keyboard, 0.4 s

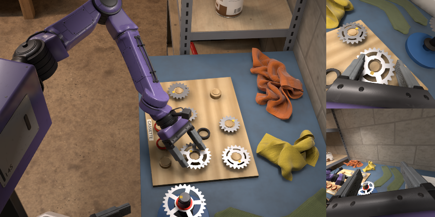R -58 855 401, 89 7 45, 46 -9 -88, 94. L 89 1157 790, 57 64 -51, -66 0 -75, 75. Base. Camera 1210, 0 76 65, 100 0 0

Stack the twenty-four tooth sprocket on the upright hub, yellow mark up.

L> a5 r57 s39 q14 x10
